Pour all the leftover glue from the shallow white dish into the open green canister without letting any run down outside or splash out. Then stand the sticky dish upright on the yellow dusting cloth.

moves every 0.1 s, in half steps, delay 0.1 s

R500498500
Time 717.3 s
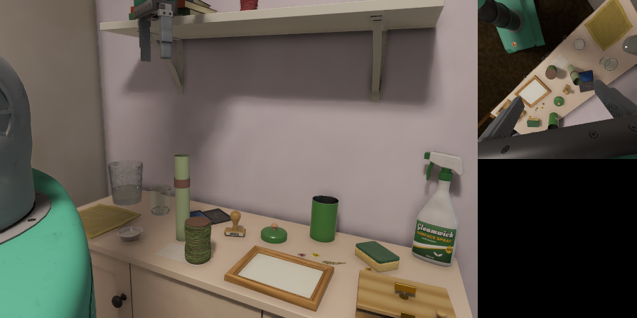C513 R455490428500600501445499583110e445397375

R496502502502498500500
R492510503504492498500
R485522507508484495500
R481538511513476493500
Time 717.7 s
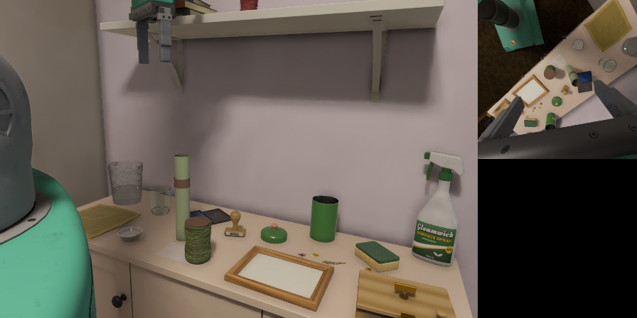C513 R454492429501600503441498581110e444397375

R475550512517472493500
R471556514519470491500
R471556514519468489500
R471560512517468491500
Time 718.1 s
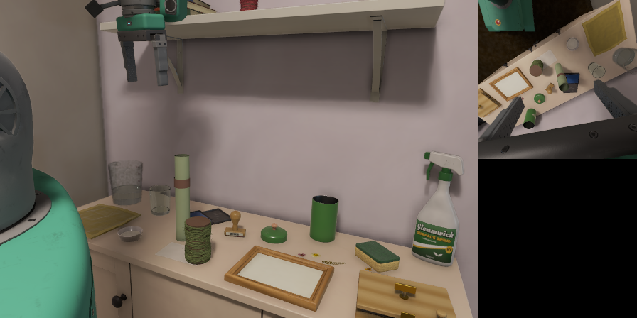C513 R449504432505599515426494567110e440401375

R471562514519468491500
R471566514519466491500
R471566514519466491500
R473570512519468491500
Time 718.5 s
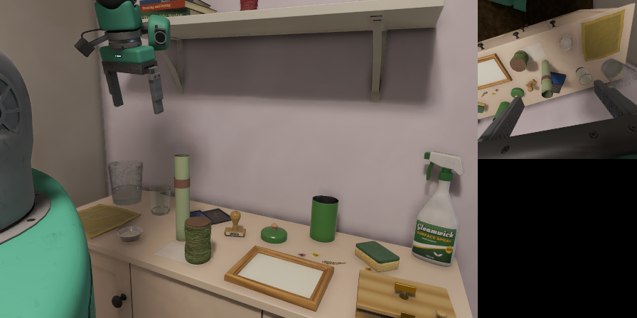C513 R443518435506596528411492545110e436408377

R473572514521468491500
R473574512519468491500
R473576514519466491500
R471578510519466491500
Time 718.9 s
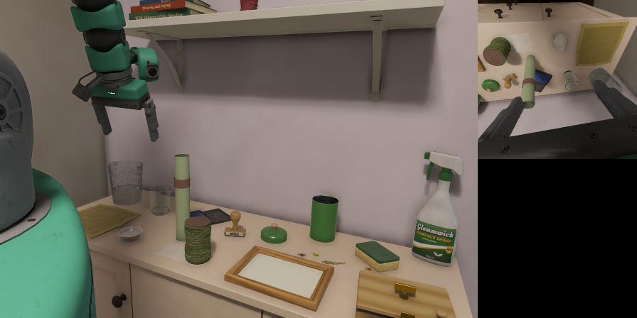C513 R437534439504590542403494522110e432419383

R473574510519468493500
R477570510517472493500
R481556507512478495500
R486538503508486497500
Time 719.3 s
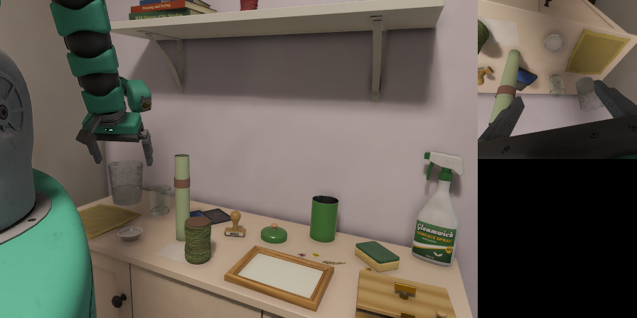C513 R432550441499585553400499500110e428434391

R494518502506492498500
hold
hold
hold
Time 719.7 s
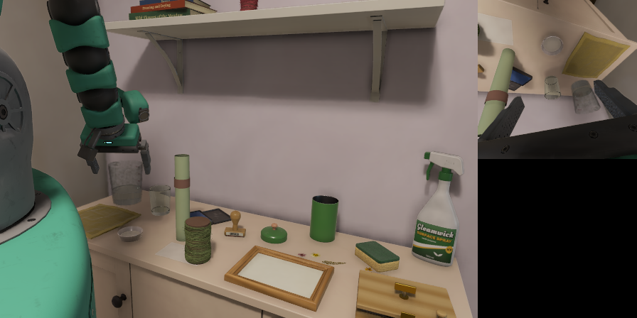C513 R431554442497583556400500495110e426440394

hold
hold
hold
hold
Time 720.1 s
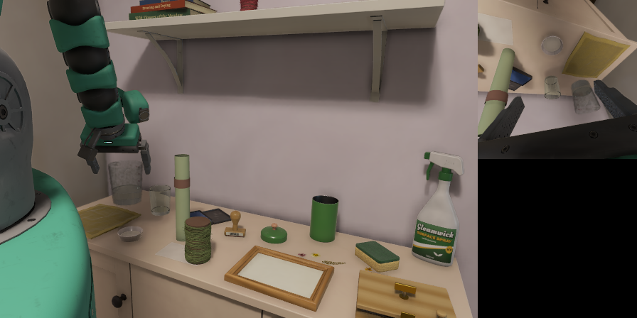C513 R431554442497583556400500495110e426440394

R500496500
hold
hold
hold
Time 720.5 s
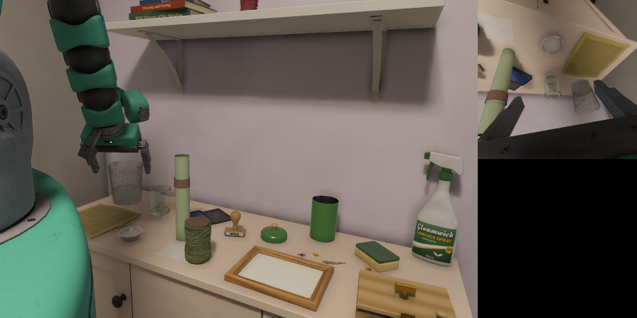C513 R431554442497583556400500495110e426440394

R500502500
R500514500e492518499
R500528500e492532499
R498540500e496544502
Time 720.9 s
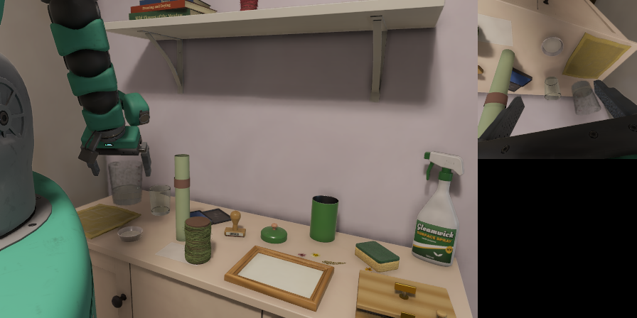C513 R431557442497583556400500495110e425444394

R500548500e498550506
R500546500e498548504
R500538500e500542500
R498538500e500542500
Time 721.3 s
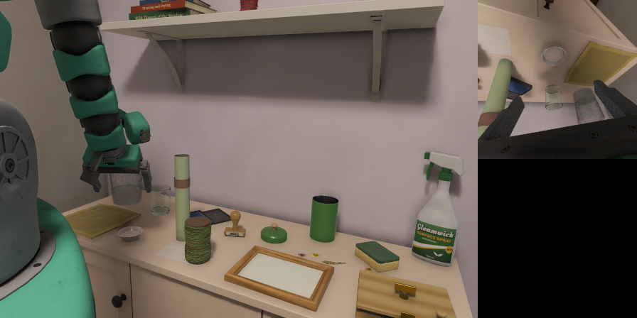C513 R431567442497583556400500495110e425454394

R500540500e500544500
R500540500e500544500
R500542500e500544500
R500542500e500544500
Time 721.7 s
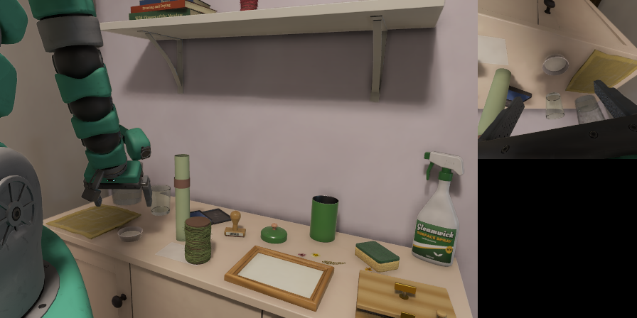C513 R431576442497583556400500495110e425461394

R500538500e500542498
R500530500e502534494
R498516500e502518494
hold
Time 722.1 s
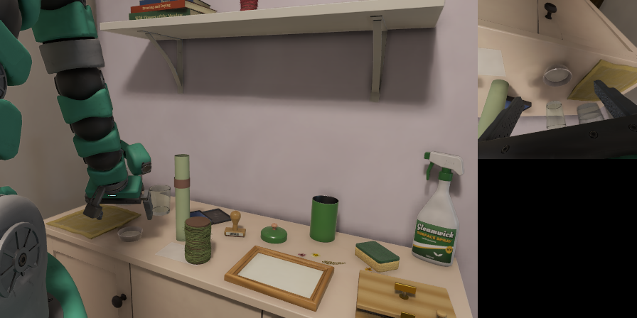C513 R431584442497583556400500495110e425470394

hold
hold
hold
hold
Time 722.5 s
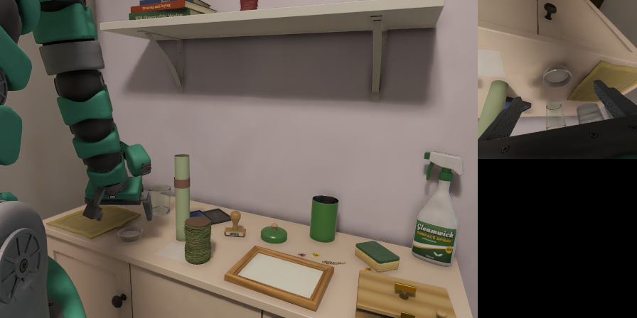C513 R431584442497583556400500495110e425470394

R500506504500500500477
R501516510
R501530520
R500542526
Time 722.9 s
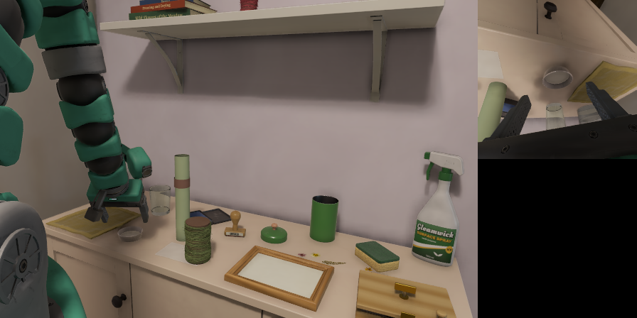C513 R431586444497583556400500495087e425472395

R498546528
R498540524
R499532520
R501522518
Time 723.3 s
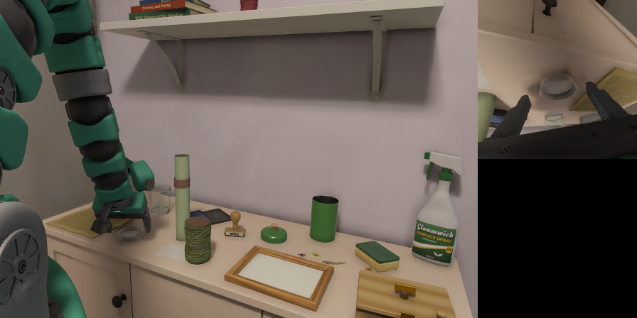C513 R430596449497583555400500495087e425481402

R501516514
R499514508
hold
hold
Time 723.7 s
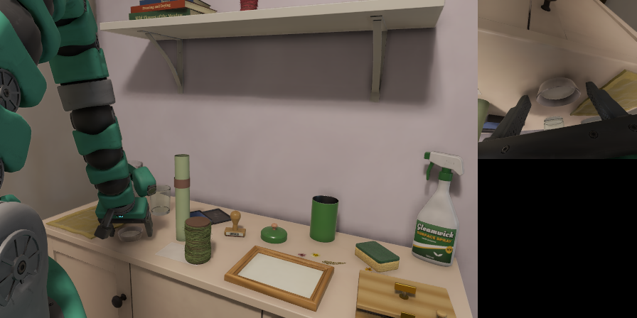C513 R430600452497583556400500495087e425486405

R500498500
hold
R500498500500500500471
hold
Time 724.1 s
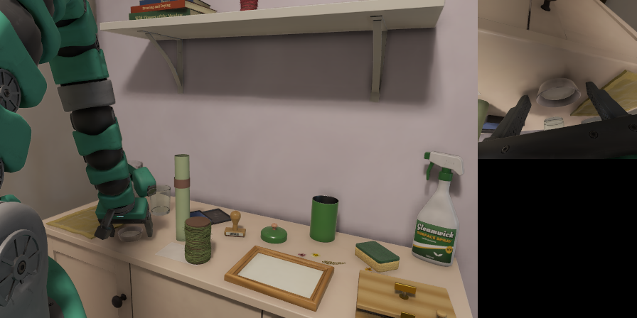C513 R430600452497583556400500495087e425486406

hold
hold
hold
R500490498500502500500
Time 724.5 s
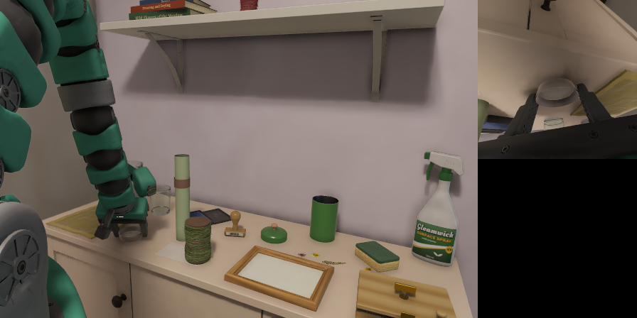C513 R430600452497583556400500495062e425486406

R500478498500506500500
R502458496500512500500
R507442490500516498500
R515422481500524498500
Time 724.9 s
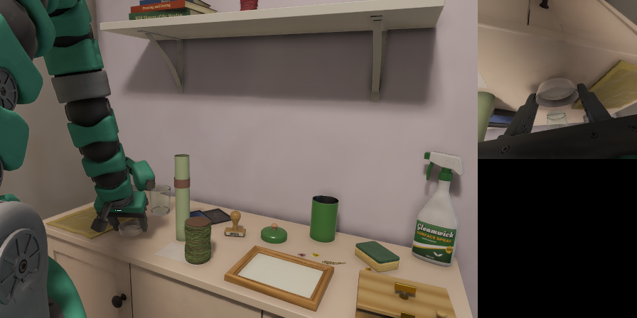C513 R431594451500583556400500501062e423482403

R522412472500530500500
R533410464500536500500
R541416459500538498500
R554420454500538498500
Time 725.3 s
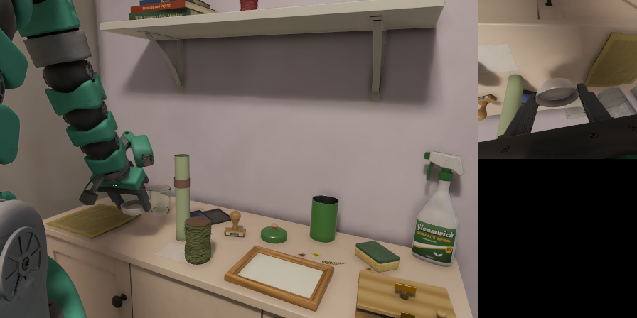C513 R436576445512583555403499523062e418467392

R566428449498538498500
R579436456498538498500
R589446460498536498500
R599454469500534498500
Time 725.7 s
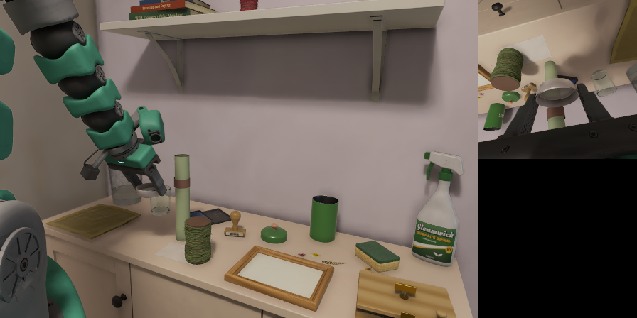C513 R451562434527583549413499549062e417455379

R604466476500532498500
R607476488500528498500
R610484498500524498500
R612492508500522498500
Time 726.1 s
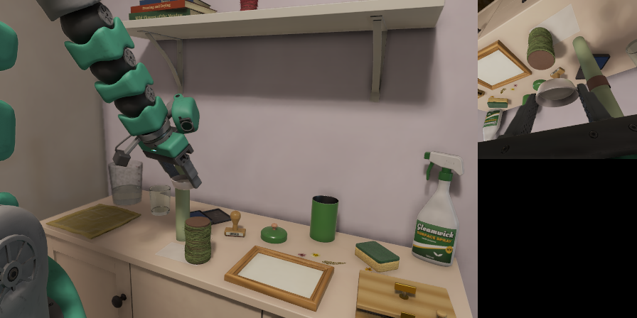C513 R474556430536583542425499566062e426451377

R611498512500522498500
R611502522500520498500
R608506528502520498500
R606510534502520498500
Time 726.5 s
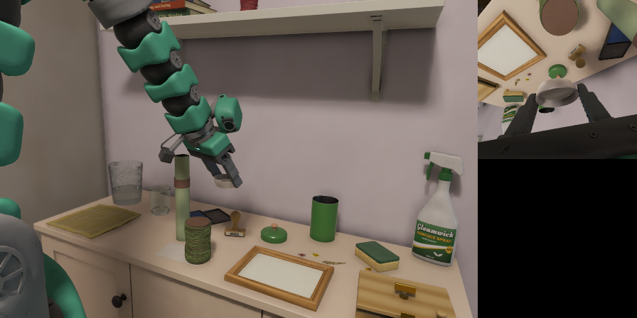C513 R497556434542584535436500577062e441452385

R604510538502518498500
R601514541500518496500
R601514543500518496500
R599516551502518498500
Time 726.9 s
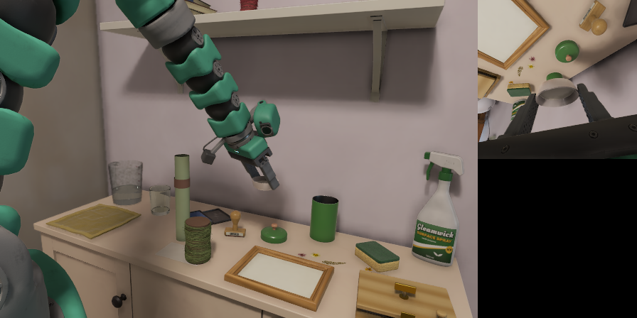C513 R519559442548583529448501585062e455460395

R597518551504518500500
R590522555502516500500
R584520554502514498500e596550525
R575518550504512498500e597536523
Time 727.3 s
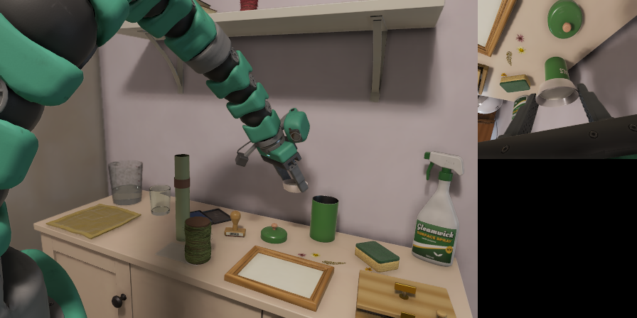C513 R539564453551583521459501591062e470473402

R561516541502510498500
R542506529502508498500
R525502518
R512500507
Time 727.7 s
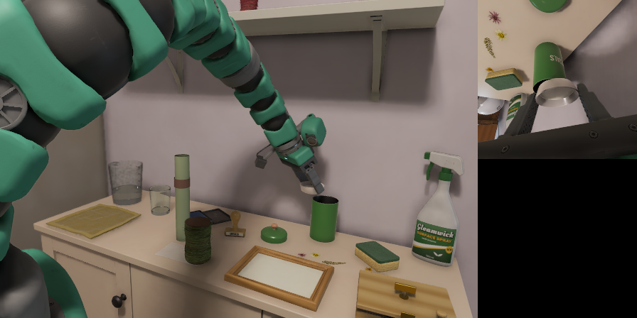C513 R550567461553583518466501594062e486481405

R502496502
hold
hold
hold
hold
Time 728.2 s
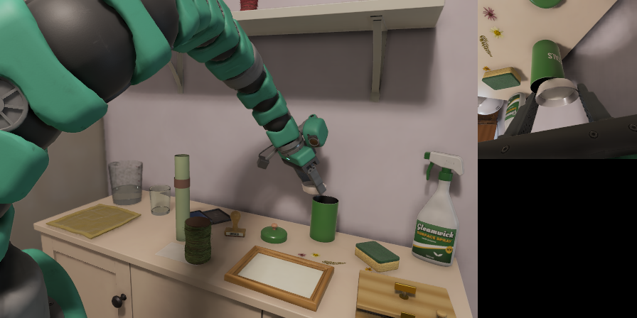C513 R551568462553583519466500594062e488482405

hold
R498496498
hold
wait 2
R498494500502504504500
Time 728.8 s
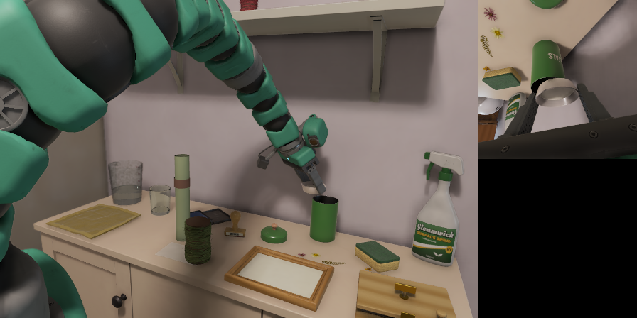C513 R551568461553583519466500594062e488482405

R498494502503508510500
R500498504507512519500
R500500506508516525500
R498498506510518529500
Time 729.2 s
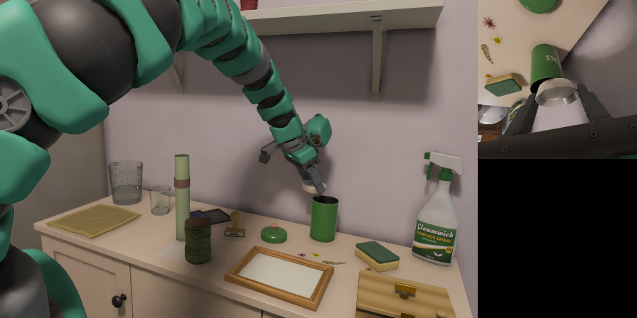C513 R551567462546587518473494596062e492481405

R498496506512516529500
R502492504512512525500
R502490502510510523500
R498490502509508519500
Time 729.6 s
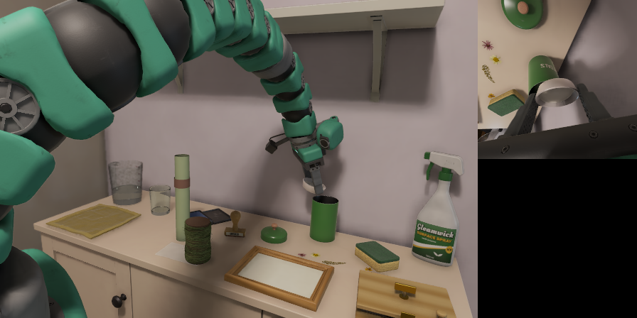C513 R551567463529593521486482597062e501479404

R500492500509506517500
R500494498509506515500
R502494498509506515500
R498494500507506517500
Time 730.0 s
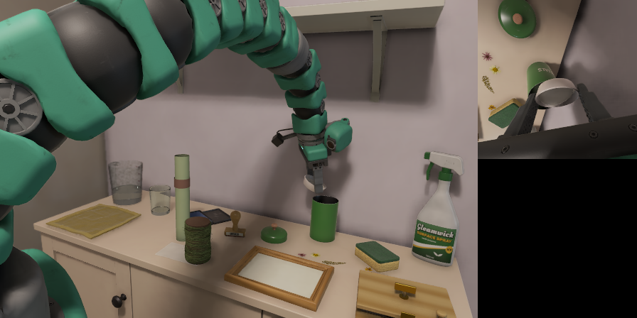C513 R552566463519595526494474596062e507478401

R500494500507506517500
R502494498509504515500
R502494500511504515500
R502494500509506515500
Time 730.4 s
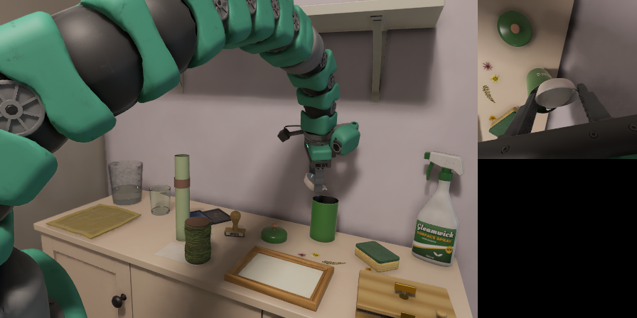C513 R552565463509595531500468595062e513478399

R502494500509506515500
R500494500509504515500
R500494498509504515500
R500496498509504515500
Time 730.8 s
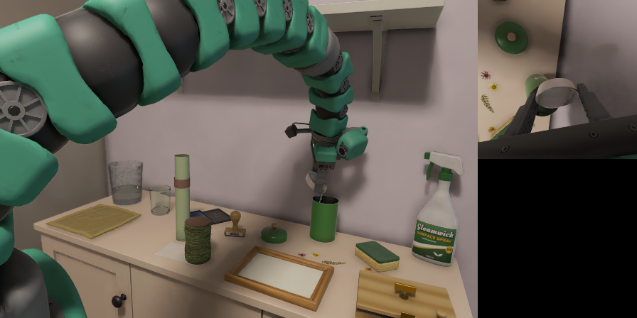C513 R553564463499593538508462592062e518479396

R500494498511504515500
R502494498511504517500
R502494498511504517500
R504494498511506517500
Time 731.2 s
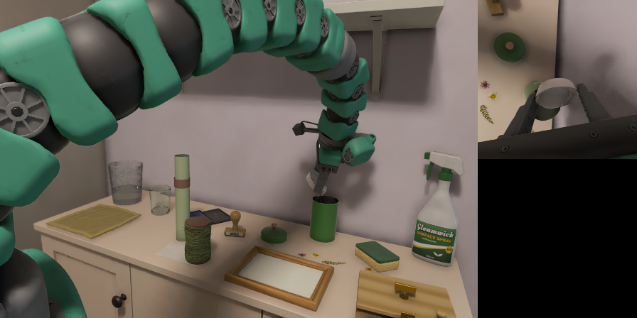C513 R553564463490589545516457589062e524480392

R504492498513506517500
R502494498515504517500
R504494496515504519500
R502494496516506523500
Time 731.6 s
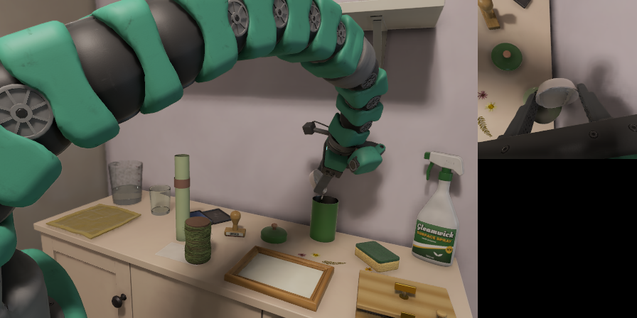C513 R554564463480582554525451584062e529483388

R502494496518506525500
R502496496520504526500
R504498496520504526500
R508496495522506528500
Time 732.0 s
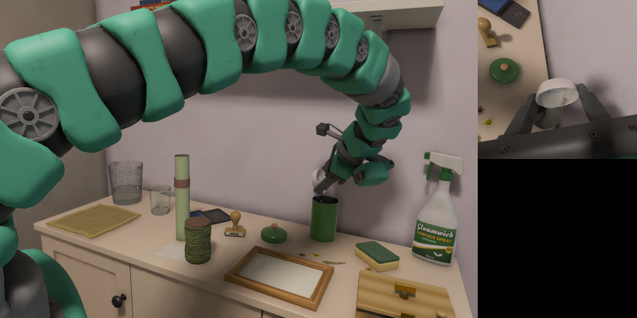C513 R555563462468569565537446576062e537488383

R506492494524506530500
R506494494524504528500
R506496494524504528500
R506496494524504528500
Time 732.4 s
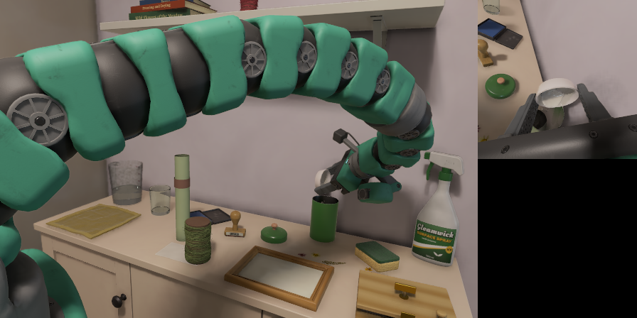C513 R557563461458550576551444565062e544499377

R506494494524504528500e528566478
R507498492524502528500
R509498491524502528500
R504496494520500522500
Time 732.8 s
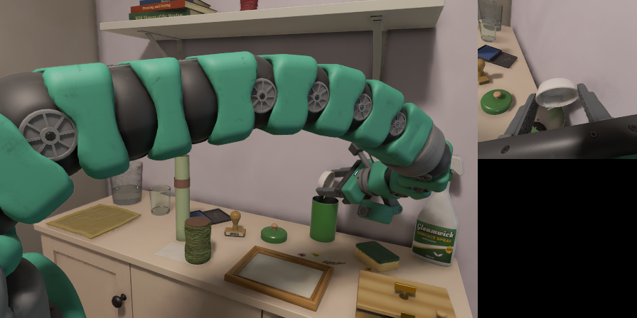C513 R559563460452526584564446554062e549513372

R502498494513500513500
hold
hold
R500496500500500500500
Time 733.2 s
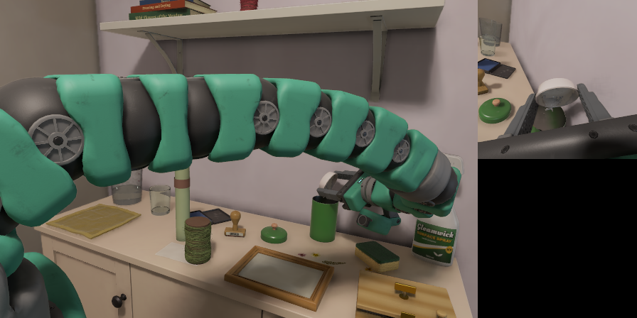C513 R559563459450516585569447550062e551522370

hold
hold
hold
hold
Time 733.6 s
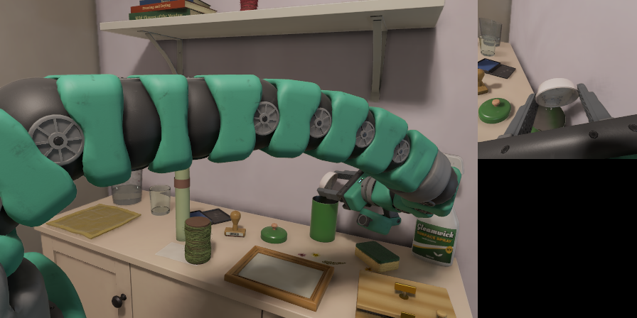C513 R559563459450515585569447550062e551522370

hold
hold
hold
hold
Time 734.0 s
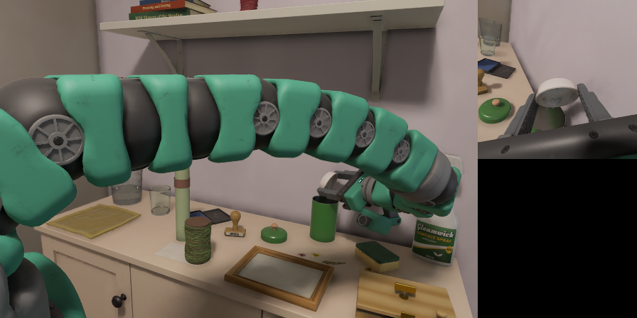C513 R559563459450515585569447550062e551522370

hold
hold
hold
hold
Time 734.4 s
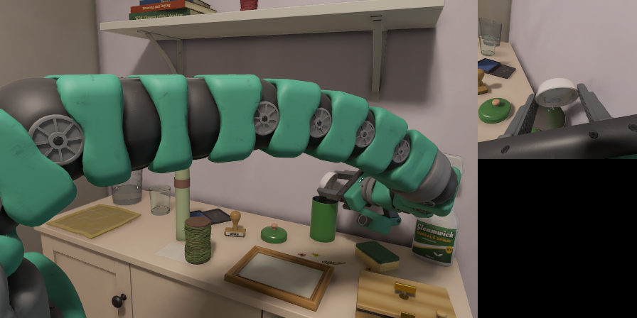C513 R559563459450515585569447550062e551522370

hold
hold
hold
hold
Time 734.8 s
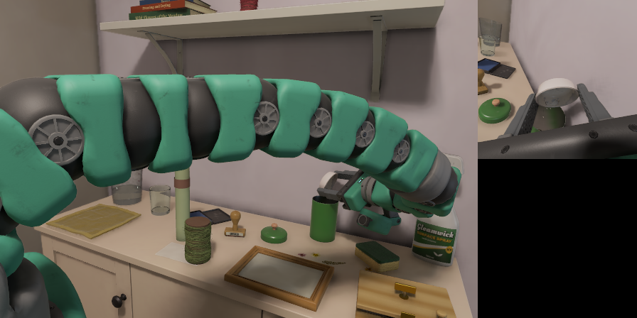C513 R559563459450515585569447550062e551522370

hold
hold
hold
hold
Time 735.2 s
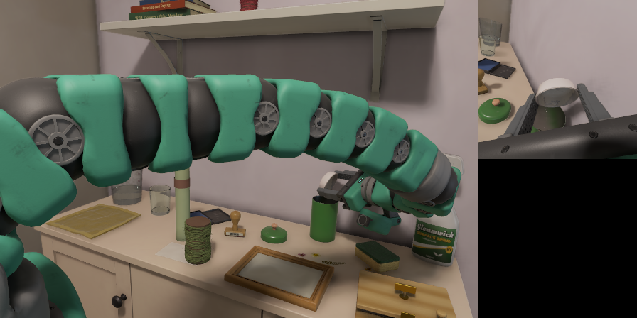C513 R559563459450515585569447550062e551522370

hold
hold
hold
hold
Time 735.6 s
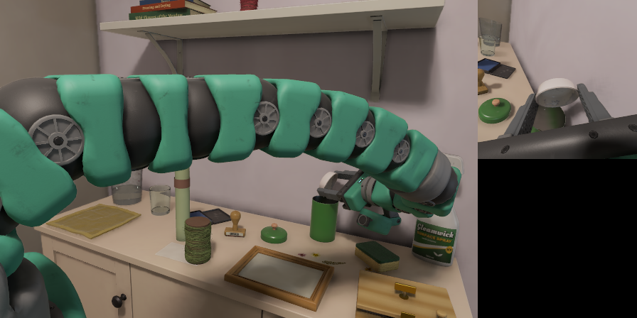C513 R559563459450515585569447550062e551522370

hold
hold
R496496502496500496500
R494496504489498487500
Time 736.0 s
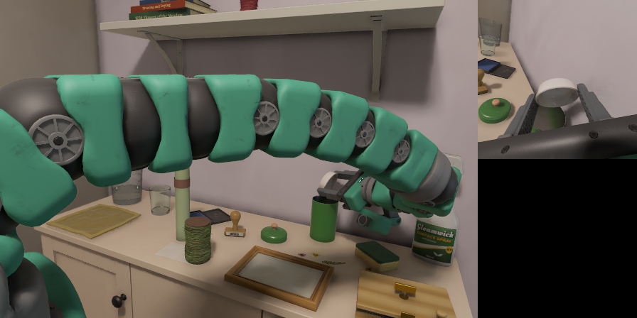C513 R559563459450516585569447550062e551522370

R488496503480496476500
R484498501472496468500
R478502500467496459500
R472502496463496455500
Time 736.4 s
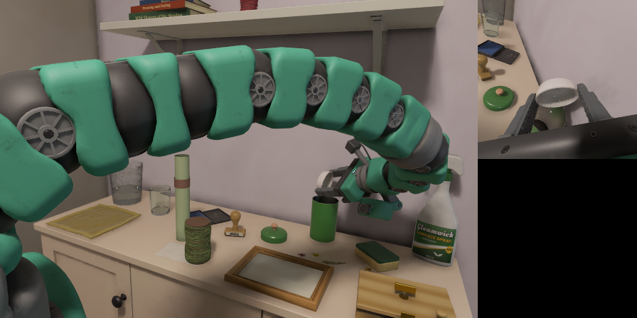C513 R557563460454538580557444560062e548511373

R466504494461494455500
R463504491461494455500
R460502493463494455500
R455504491465492455500
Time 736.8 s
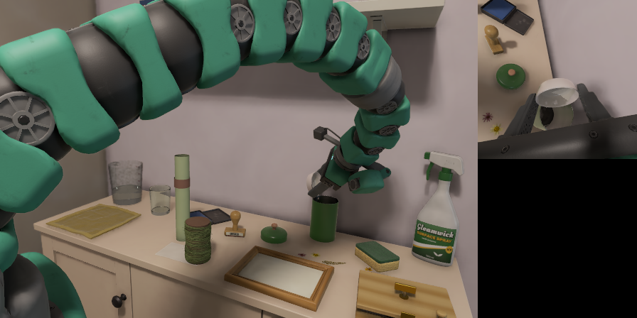C513 R550565459470571564536447576062e536488380

R446498494465490453500
R436494495467488453500
R428488499469484454500
R421482504471480456500
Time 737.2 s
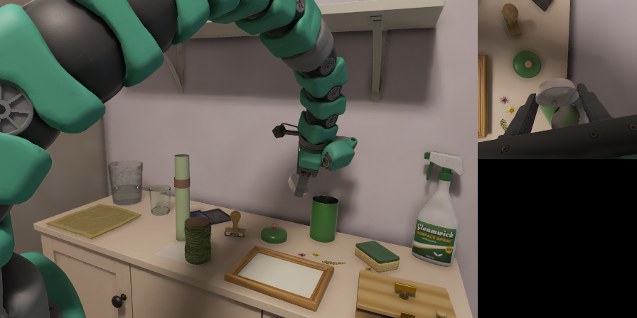C513 R537564458498591540510460591062e506470393

R409476509473474458500
R405466517479470458500
R396460524483464461500
R392456530487460463500
